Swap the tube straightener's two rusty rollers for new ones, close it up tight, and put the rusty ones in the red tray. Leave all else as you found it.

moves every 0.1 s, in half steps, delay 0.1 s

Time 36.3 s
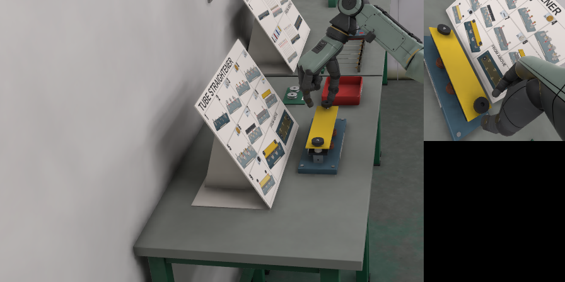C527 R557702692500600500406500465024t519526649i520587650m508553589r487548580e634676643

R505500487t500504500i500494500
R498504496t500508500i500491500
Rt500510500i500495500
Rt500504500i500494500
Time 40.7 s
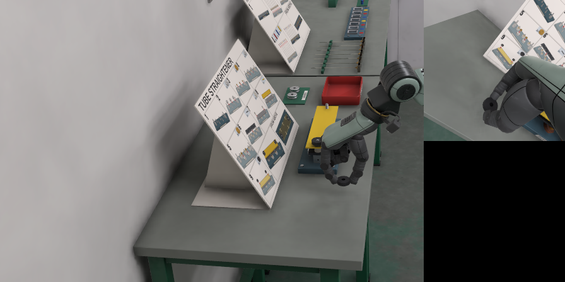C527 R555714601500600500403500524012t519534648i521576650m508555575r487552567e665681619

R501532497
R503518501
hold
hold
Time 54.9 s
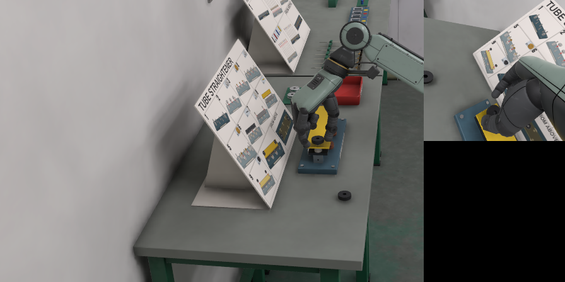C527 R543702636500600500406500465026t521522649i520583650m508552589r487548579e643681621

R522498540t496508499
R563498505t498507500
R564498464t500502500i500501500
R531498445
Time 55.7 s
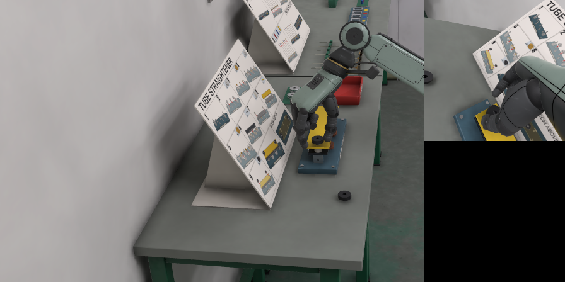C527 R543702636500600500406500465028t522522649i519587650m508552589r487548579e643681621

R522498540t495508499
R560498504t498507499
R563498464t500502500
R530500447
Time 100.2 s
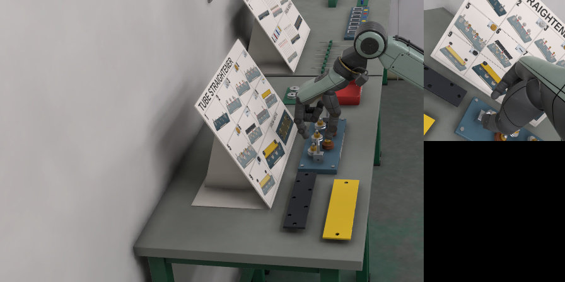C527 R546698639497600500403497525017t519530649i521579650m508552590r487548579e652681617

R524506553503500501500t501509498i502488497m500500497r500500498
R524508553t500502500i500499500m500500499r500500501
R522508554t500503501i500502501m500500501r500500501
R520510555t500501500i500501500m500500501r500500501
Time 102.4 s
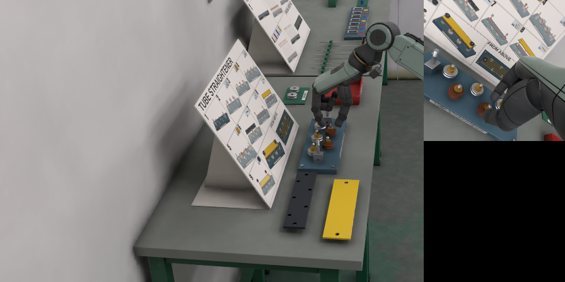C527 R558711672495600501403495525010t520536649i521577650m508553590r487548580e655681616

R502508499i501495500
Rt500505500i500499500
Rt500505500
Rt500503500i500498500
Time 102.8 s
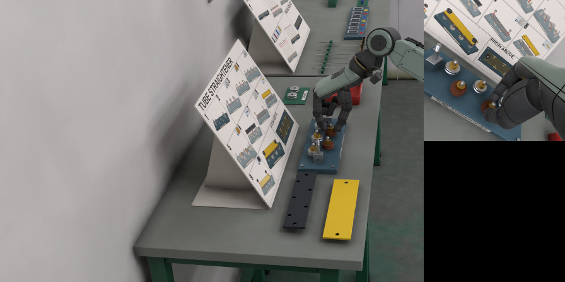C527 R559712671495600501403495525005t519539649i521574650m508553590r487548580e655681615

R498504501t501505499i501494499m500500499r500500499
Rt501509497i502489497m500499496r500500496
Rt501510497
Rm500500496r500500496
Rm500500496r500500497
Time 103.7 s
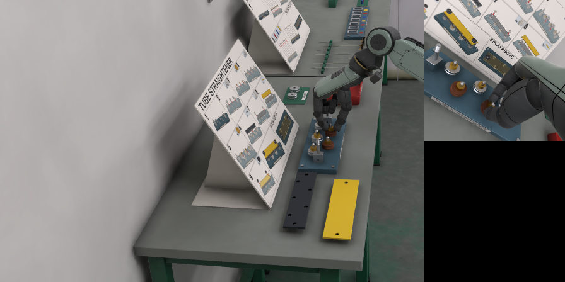C527 R559710672495600501403495525002t520541649i522570650m508552581r487548572e655681616

R497460499t500506499i500495499m500500497r500501497
R489468492t500504499i500496499m500501499r500502499
R478480487m500501501r500501500
R471498481t501504499r500500502
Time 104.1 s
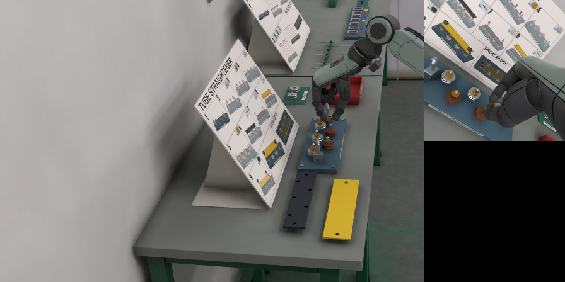C527 R557703670495600501403494525002t519541649i521571650m508553578r487550570e652681618

R467510478m500500502
R467514478
R471512483
R484508490
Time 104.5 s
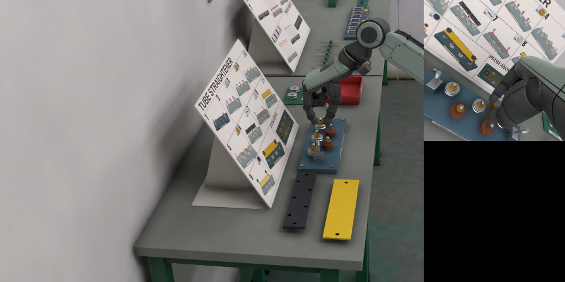C527 R551704666495600501403495525002t520540649i521571650m508553580r487550571e650681619

R496502496
hold
hold
hold
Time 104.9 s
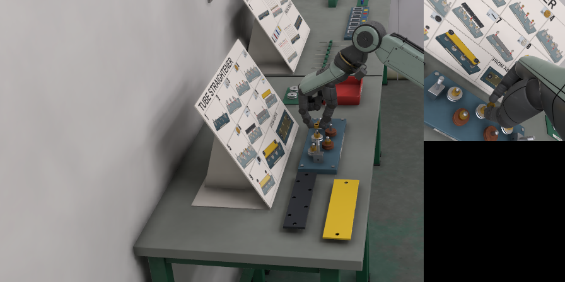C527 R549705665495600501403495525002t520540649i521571650m508553581r487550571e650681619

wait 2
R501500502
R501502502
R500506500
R500510500
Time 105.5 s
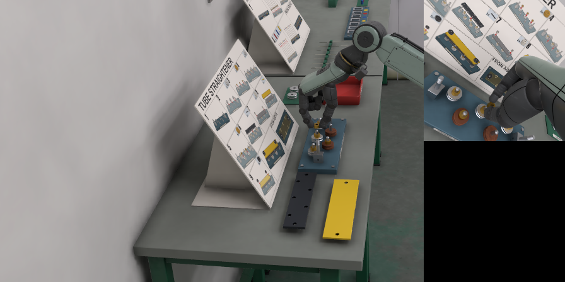C527 R549706665495600501403495525002t520540649i521571650m508553581r487550571e650681619

R500512500
R500512500
R500512500
R500510500
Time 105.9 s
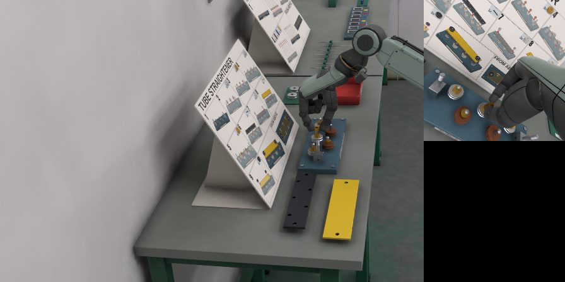C527 R549708665495600501403495525002t520540649i521571650m508553581r487550571e651681618

R500508500
hold
Ri501495499
Rt499505499
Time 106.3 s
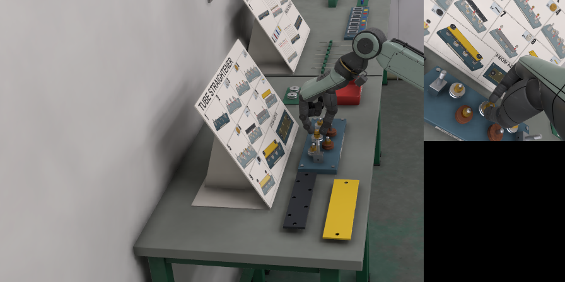C527 R549710665495600501403495525002t520540649i521571650m508553581r487550571e651681618

hold
Rt500503499i500497499
Rt501500500i499500500
Ri500501500
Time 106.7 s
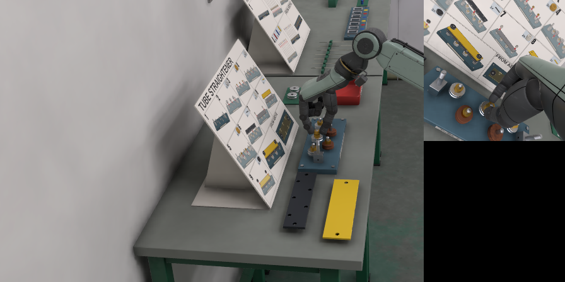C527 R549710665495600501403495525003t520540649i522571650m508553581r487550571e651681618

Rt500499500i500501500
Rt500499500i500501500
Rt500498500i500502500
Rt500496500i500504500
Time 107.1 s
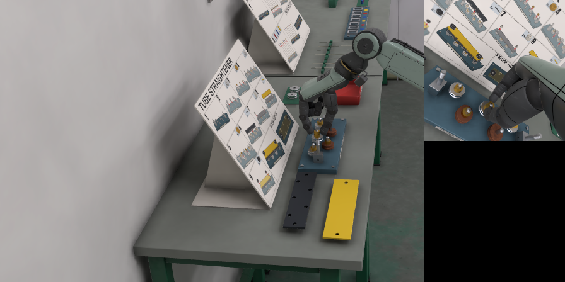C527 R549710665495600501403495525005t520539649i521572650m508553581r487550571e651681618

Rm500500501r500500501
Rt499498500i499503500m500499504r500499504
Rm500499506r500499506
Rm500500506r500499506
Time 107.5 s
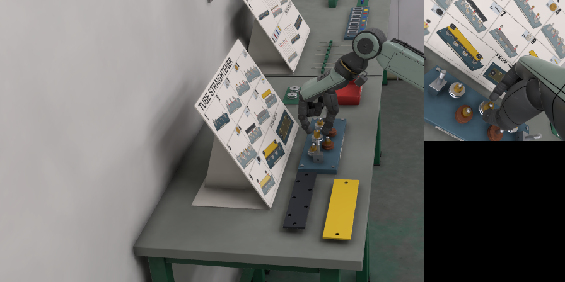C527 R549710665495600501403495525010t520535649i521576650m508552583r487549574e651681618

Rm500500503
R500490500m500500503r500500502
R500474500
R504464504t500498500i500502500r500500501
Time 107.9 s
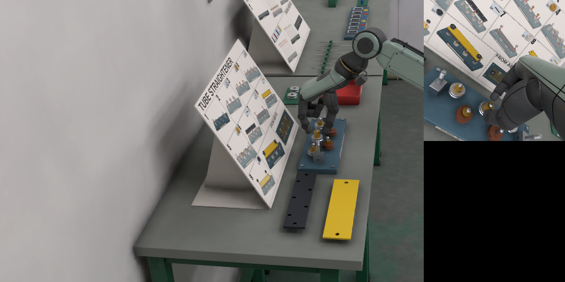C527 R549708665495600501403495525010t520535649i521577650m508552588r487549579e651681619

R512464510499500498500t500495500i499505500
R518474513498500496500t500492500i499509500
R522488513500500496500t500492500
R522496513500500496500
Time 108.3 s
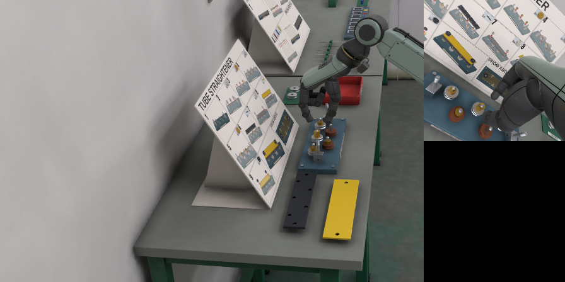C527 R552702667496600501403496525019t519530649i520583650m508552589r487549579e649681620

R521500514498500496500
R521508514498500496500
R523520515500500496500
R517532512
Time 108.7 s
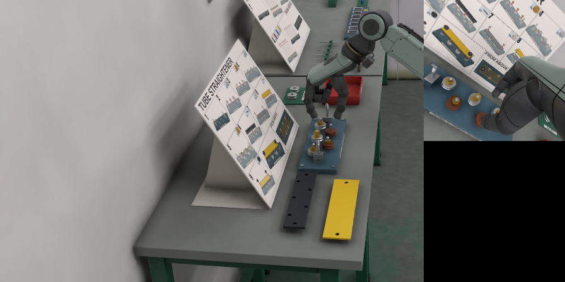C527 R557703670499600500403499525024t519526649i520586650m508552589r487549579e650681620

R507542505499500498500
R501542502
R500538500
R502528499t500507500i500494500
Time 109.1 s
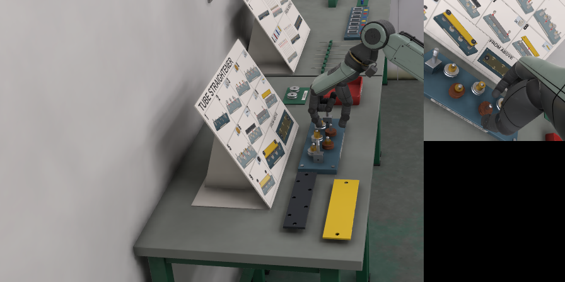C527 R558711672500600500403500525024t519526649i520586650m508552589r487549580e652681618

R502514499t500508500i501493500
R500504500t500508500i501493500
Rt500506499i501494499
Ri500495499
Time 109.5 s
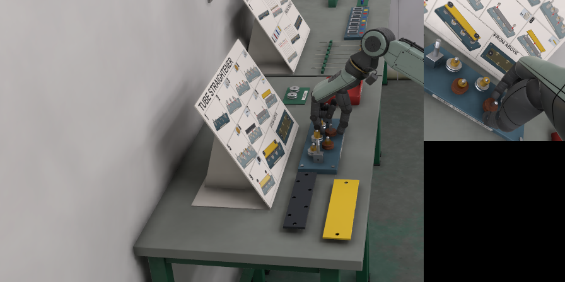C527 R558714672500600500403500525013t519533649i521579650m508552589r487549580e653681617

Rt501507498i501492498m500500497r500500497
Rt501509497i501491497m500499496r500500496
hold
Rt500510498i501491498m500500496r500500497
R500500500m500500496r500500497
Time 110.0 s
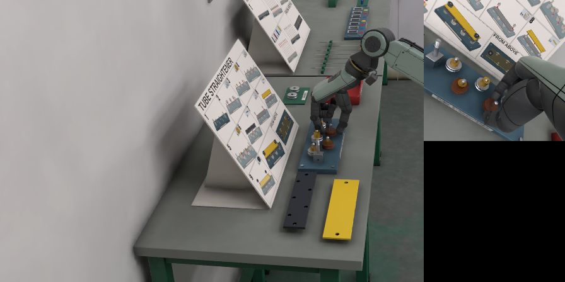C527 R558714672500600500403500525012t520533648i521578650m509551586r487549576e653681617

Rm500500496r500500497
R500490500t501510498m500500496r500500497
R500470500m500500496r500501497
R500456500
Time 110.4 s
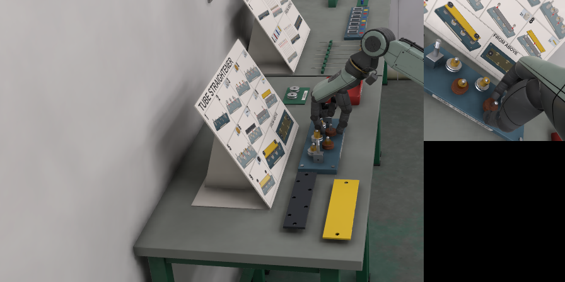C527 R558713672500600500403500525012t519534649i520578650m509552580r487549572e652681618

R500450500m500501497r500501497
R502454508
R506460521
R512468537m500502499r499502499
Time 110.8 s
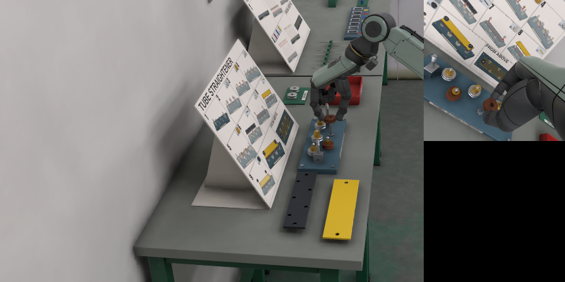C527 R559702673500600500403500525012t519534649i520578650m509553577r487550569e649681621

R516480550
R519488566
R525494581
R527504590
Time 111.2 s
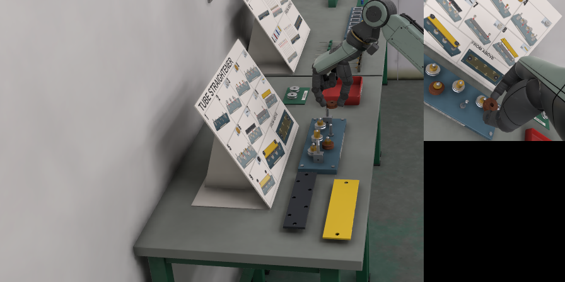C527 R562698686500600500403500525013t519534649i520578650m509554576r486552568e644680628

R528514593
R528520593
R527524591
R527526591
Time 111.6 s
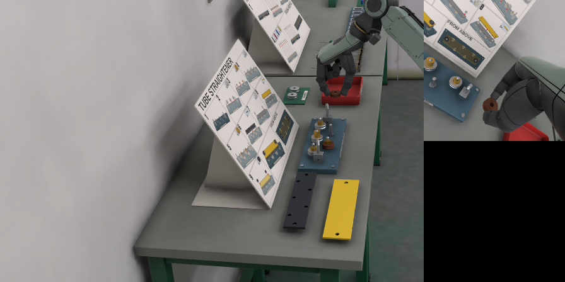C527 R568702707500600499403500525013t519534649i520578650m509554576r486552568e641678639

R529526590
R528524589
R526522583
R522518572
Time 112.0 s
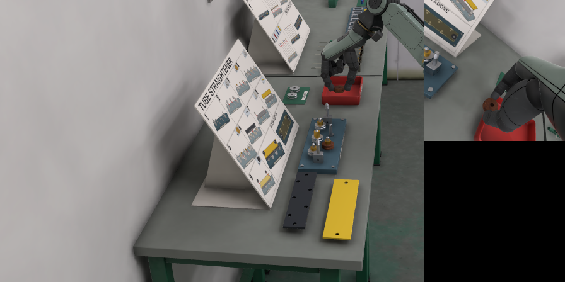C527 R574708727500600499403500525013t519534649i520578650m509554576r486552568e639674651

R518514554
R509508531
R504502512
hold
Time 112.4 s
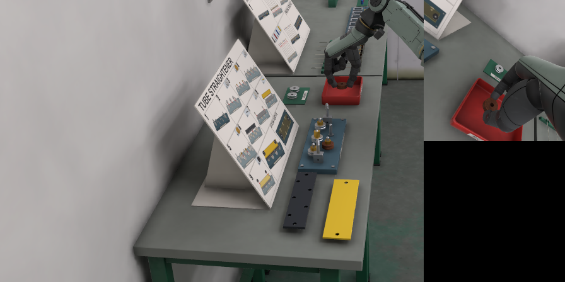C527 R577710737500600499403500525013t519534649i520578650m509554576r486552568e638671657

hold
hold
hold
R498518501
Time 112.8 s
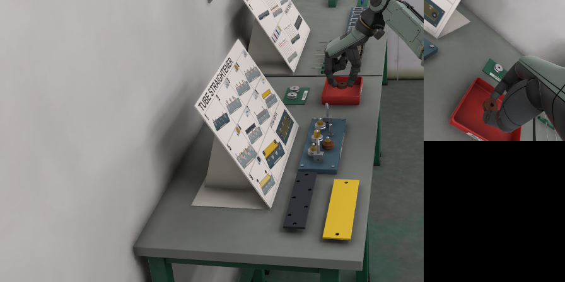C527 R577710737500600500403500525013t519534649i520578650m509554576r486552568e638672657

R498534501
R499534498
R501528497
R500516500
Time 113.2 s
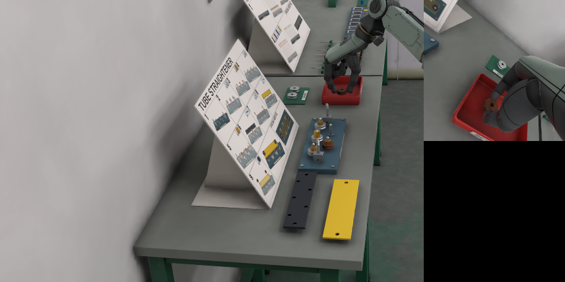C527 R577717737500600500403500525013t519534649i520578650m509554576r486552568e639672656

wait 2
Rt501507498i501493498
Rt500502500i500498500
Rt500499500i500501500
hold
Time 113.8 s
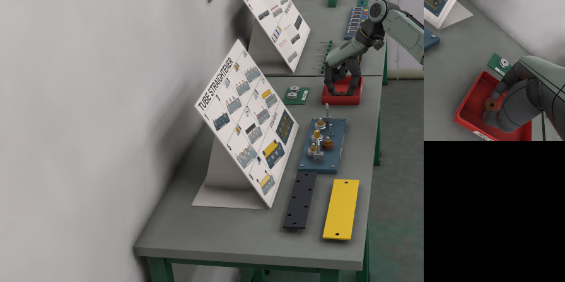C527 R577718737500600500403500525015t519532649i520579650m509554576r486552568e639672656

Ri500501500
Rt500499500i500501500
Rt500497500i499503500
Rt500495500i499506500m500499504r500499503
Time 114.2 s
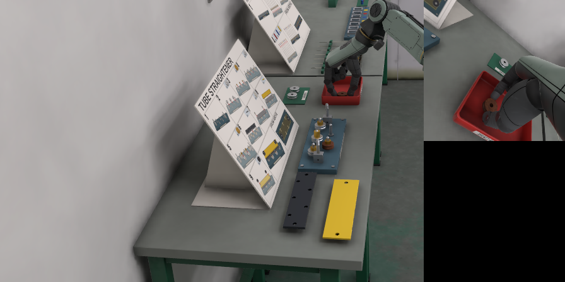C527 R577718737500600500403500525017t519531649i520580650m509554576r486552568e639672656

Rt500496500i499506500m499499507r500499506
Rt500499500i499505500m499500507r500499506
Rm500500504r500499506
Ri500501499m500500503r501498505
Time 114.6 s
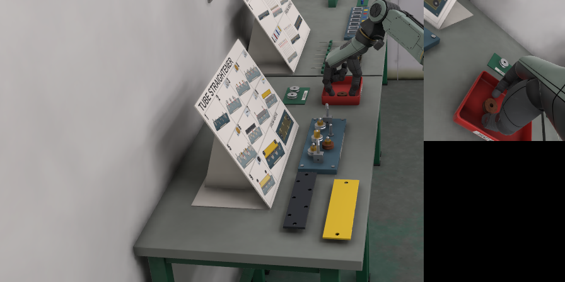C527 R577718737500600500403500525023t519528649i519587650m508553583r486550575e639672656

R500496500m500500503r501498505
R500482500i500498500
R500464500m500500503
R500456500
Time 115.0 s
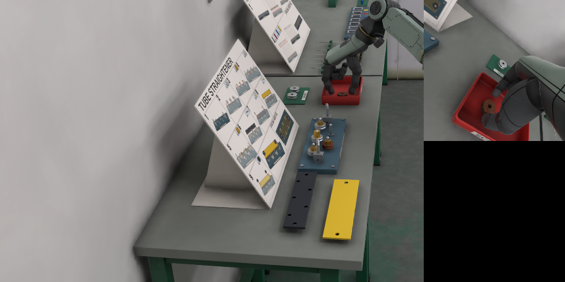C527 R577714737500600500403500525022t519528649i519586650m508553586r487548579e639672656

R497458499t500498500i500500499m500500502
R480470505i500501500m500500502
R462484510i500501500
R445496516m500499502
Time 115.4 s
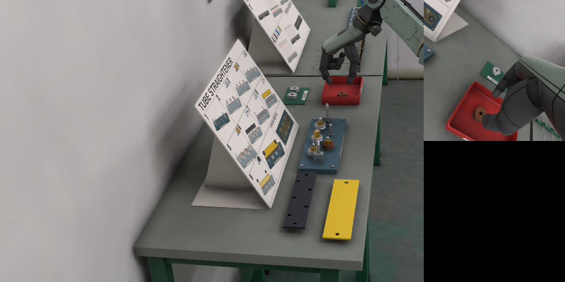C527 R572707738500600500403500525024t519526649i520587650m508553589r487548579e636670659

R436504519
R423508520
R415508522
R413508523
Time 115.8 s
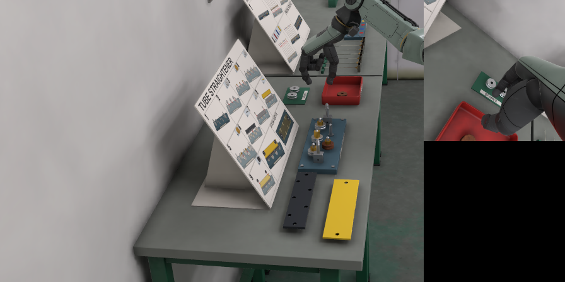C527 R556709742501600499403501525024t519526649i520587650m508552590r487548579e627664666

R418508523
R436506519
R455502513
R479500506
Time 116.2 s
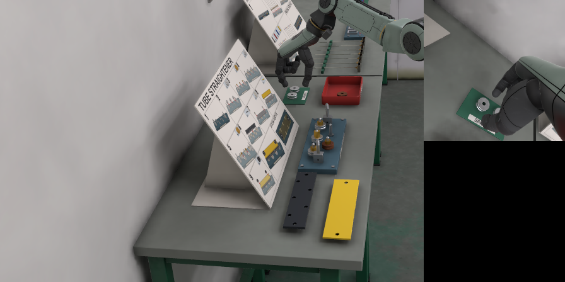C527 R541710746501600499403501525024t519526649i520587650m508552590r487548579e618657672

R494500501
hold
hold
hold
hold
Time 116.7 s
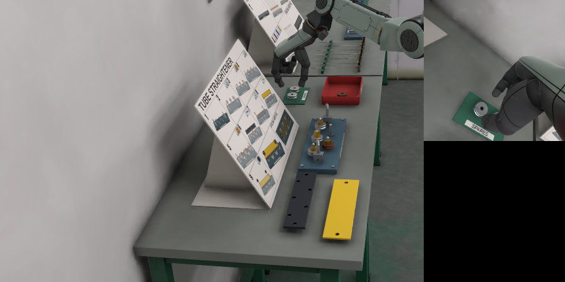C527 R540710746500600500403500525024t519526649i520587650m508552590r487548579e618657672

hold
R499514494
R499528489
R500534491
R499532498t501503500i500498500
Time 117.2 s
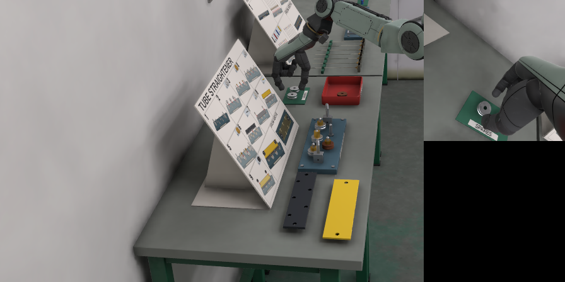C527 R540713745500600500403500525024t519526649i520587650m508552590r487548579e618657671

R499522498t500506500i500495500
R500508500i501492500
Rt500505500
Rt500505500i500495500
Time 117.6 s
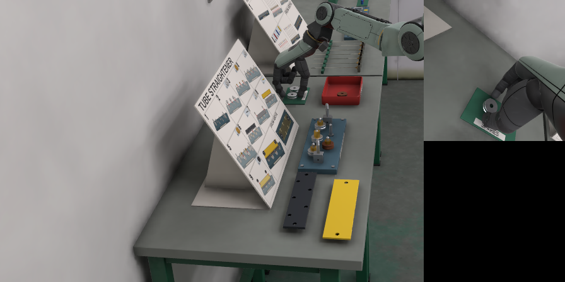C527 R540718745500600500403500525016t519531649i520581650m508552590r487548579e618658671

Rt500505500i499500500
Rt500502499i500497499m500500499
Rt500505498i501493498m500500497r500500498
Rt501507498i502490498m500499496r500500496
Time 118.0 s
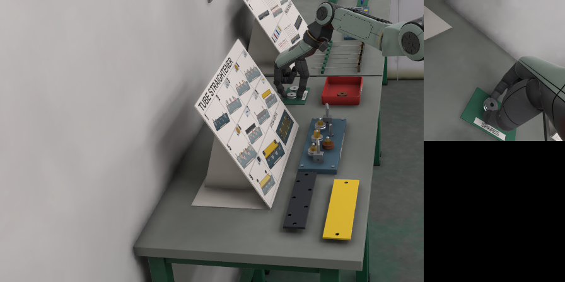C527 R540718745500600500403500525013t519533649i520579650m508552589r487548579e618658671

Rt501508498m500500496
Ri501492498m500500496r500500496
R500496500t501509498m500500496r500500497
R500482500m500500496r500500497
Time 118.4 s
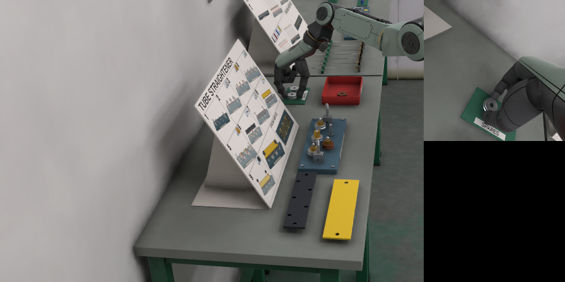C527 R540718745500600500403500525012t520534649i521578650m508552584r487548574e618658671

R501466497m500500496r500501497
R507462483
R514468466m500500496r500501497
R521476452
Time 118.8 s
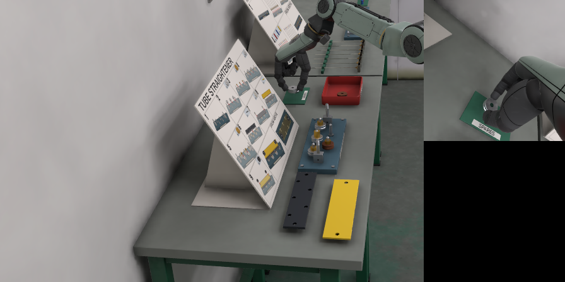C527 R542711741500600500403500525012t520534648i521578650m508552579r487549571e620661667

R527480442m500501497r500501497
R533480428
R539478416
R541478411t500508498m500501499r499501499
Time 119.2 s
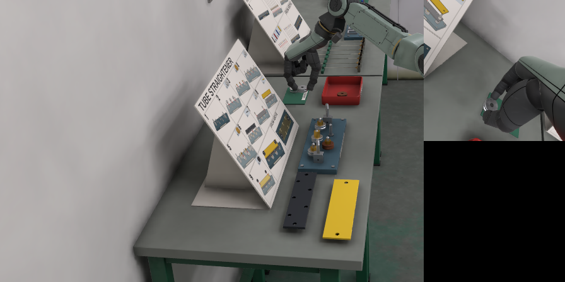C527 R549706726500600501403499525013t520534648i520578650m508553576r487550568e628670655

R539478412
R532478411
R526478409
R514478406
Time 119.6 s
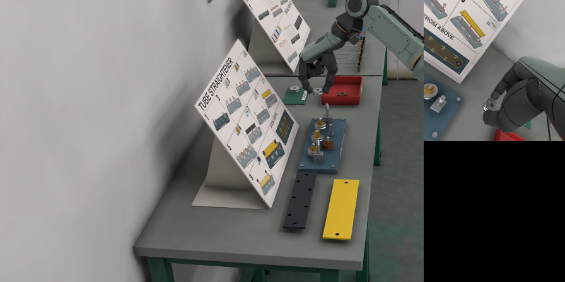C527 R557701706499600501403499525013t520534648i520578650m508554576r486551567e636677640

R504482404
R499490413
R498496425
R498502443
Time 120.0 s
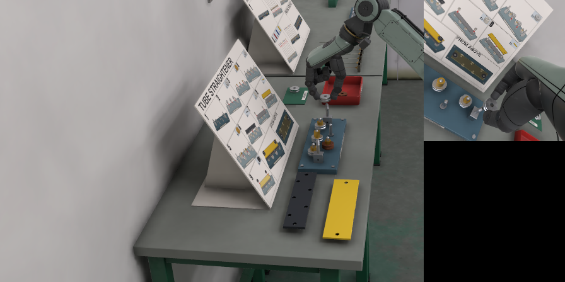C527 R558698689500600501403500525013t520534648i520578650m508554576r486551567e641679631

R499510458
R499522458
R498530452
R498528452
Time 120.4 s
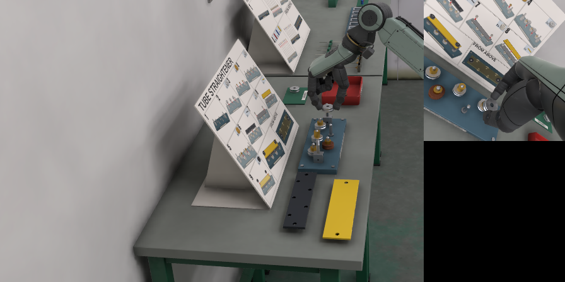C527 R558702677500600500403500525013t519534648i520578650m508554576r486551567e647681623

R500522460
R501512479
hold
R498500501
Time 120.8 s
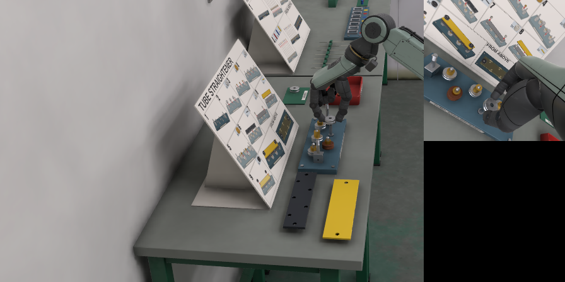C527 R558705672500600500403500525013t519534648i520578650m508554576r486551567e651681619

hold
hold
hold
hold
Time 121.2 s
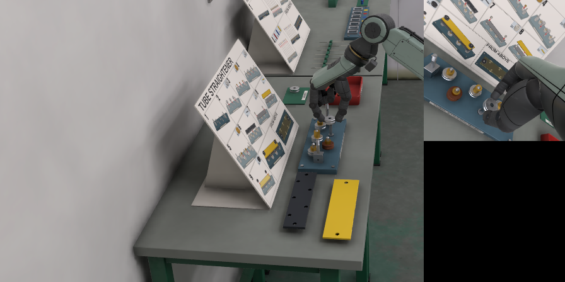C527 R558705672500600500403500525013t519534648i520578650m508554576r486551567e650681619

R502500499
R502502499
R502506499
R500510500
R500512500
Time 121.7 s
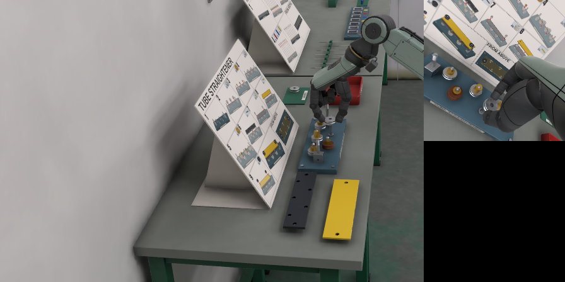C527 R559706672500600500403500525013t519534648i520578650m508554576r486551567e651681619

R500512500
R500510500
R499510498
R499510498
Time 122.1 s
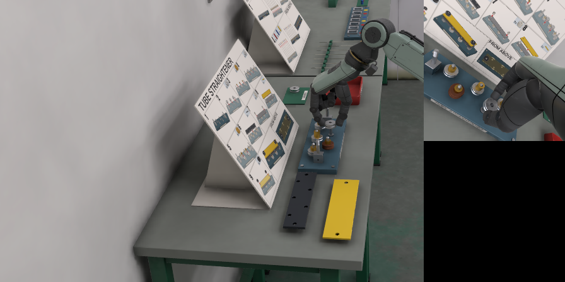C527 R558709672500600500403500525013t520534648i520578650m508554576r486551567e652681618

R500510500
R500512500
R500512500
R500510500
